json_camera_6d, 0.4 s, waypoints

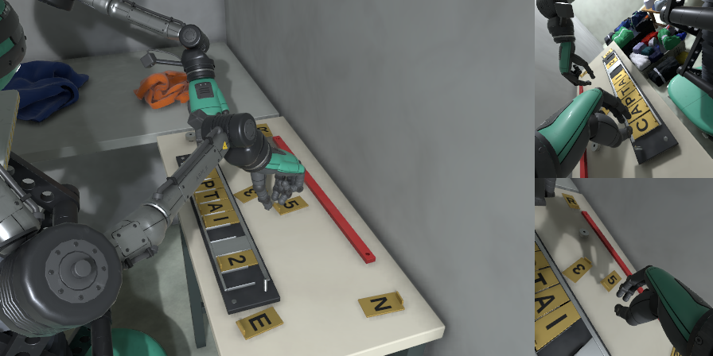R 11 39 894, 2 81 58, 70 -43 57, 11, tips 15 34 124, 23 59 125, 6 59 125, -10 40 66, -22 39 59. L -137 -71 1057, 1 83 55, -28 -53 80, 11, tips 14 -34 124, 23 -60 125, 6 -60 125, -10 -41 66, -21 -39 59. Camera 608, 0 -82 -57
{"right": {"position": [0.011, 0.039, 0.894], "rotation": [-0.710, -0.400, 0.580, 0.704, -0.426, 0.568], "gripper": 0.011, "thumb": [0.015, 0.034, 0.124], "index": [0.023, 0.059, 0.125], "middle": [0.006, 0.059, 0.125], "ring": [-0.010, 0.040, 0.066], "little": [-0.022, 0.039, 0.059]}, "left": {"position": [-0.137, -0.071, 1.057], "rotation": [-0.959, 0.163, -0.230, -0.282, -0.529, 0.800], "gripper": 0.011, "thumb": [0.014, -0.034, 0.124], "index": [0.023, -0.060, 0.125], "middle": [0.006, -0.060, 0.125], "ring": [-0.010, -0.041, 0.066], "little": [-0.021, -0.039, 0.059]}}

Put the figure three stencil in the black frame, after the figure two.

{"right": {"position": [-0.005, -0.011, 0.972], "rotation": [-0.648, -0.432, 0.627, 0.761, -0.394, 0.515], "gripper": 0.011, "thumb": [0.015, 0.033, 0.124], "index": [0.023, 0.059, 0.125], "middle": [0.006, 0.059, 0.125], "ring": [-0.010, 0.041, 0.065], "little": [-0.021, 0.039, 0.059]}, "left": {"position": [-0.140, -0.093, 1.088], "rotation": [-0.833, 0.317, -0.454, -0.553, -0.455, 0.698], "gripper": 0.010, "thumb": [0.015, -0.035, 0.124], "index": [0.023, -0.060, 0.125], "middle": [0.006, -0.059, 0.125], "ring": [-0.010, -0.041, 0.065], "little": [-0.022, -0.039, 0.059]}}
